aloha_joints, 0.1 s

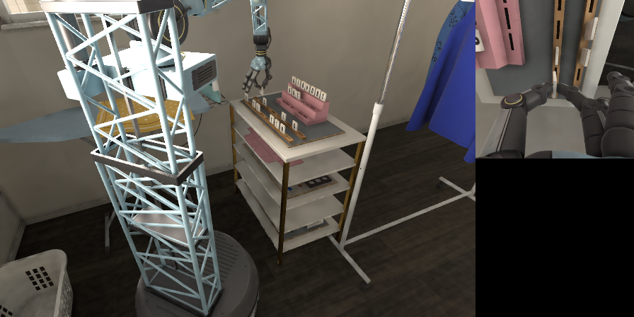R joints 12 73 23 67 -32 45 -118, 893 6 128, 2 0 -100, -73 68 -1, 1, tips 0 -14 175, 30 103 172, 0 11 178, -30 100 174. Torso joints 757. Base. Camera -605 -570 709, 73 37 -57, 43 -90 -4
[0.202, 1.280, 0.393, 1.166, -0.550, 0.779, -2.067, 0.01, 0.000, -0.014, 0.175, 0.030, 0.103, 0.172, 0.000, 0.011, 0.178, -0.030, 0.100, 0.174, 0.757, 0.000, 0.000, 0.000]

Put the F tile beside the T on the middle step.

[0.241, 1.167, 0.382, 1.305, -0.566, 0.729, -2.056, 0.00, 0.000, -0.008, 0.173, 0.030, 0.098, 0.175, 0.000, -0.001, 0.173, -0.030, 0.098, 0.175, 0.757, 0.000, 0.000, 0.000]
